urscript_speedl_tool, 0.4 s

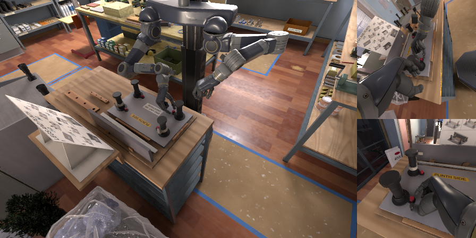R -66 694 691, 52 78 -35, -59 3 -81, 15, tips 15 25 124, 15 68 125, 6 43 71, -10 41 64, -22 40 58. L 104 584 670, 0 100 0, 100 0 -3, 30, tips 15 -24 124, 24 -69 126, 6 -69 125, -10 -40 66, -21 -39 59. Base. Camera 1605, -3 75 67, 100 4 0

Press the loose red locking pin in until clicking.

speedl(in_tool([-0.001, 0.000, -0.040, -0.02, -0.08, -0.16]), a=5) # right
rq_move(215) # right
set_thumb([0.000, 0.000, 0.000]) # right
set_index([0.000, 0.000, 0.000]) # right
set_middle([0.000, 0.000, 0.004]) # right
set_ring([0.000, -0.004, 0.004]) # right
set_little([0.000, 0.000, 0.000]) # right
speedl(in_tool([0.000, 0.000, 0.000, 0.00, 0.00, 0.00]), a=5) # left
rq_move(176) # left
set_thumb([0.000, 0.000, 0.000]) # left
set_index([0.000, 0.000, 0.000]) # left
set_middle([0.000, 0.000, 0.000]) # left
set_ring([0.000, 0.000, 0.000]) # left
set_little([0.000, 0.000, 0.000]) # left
set_base([0.000, 0.000, 0.000])
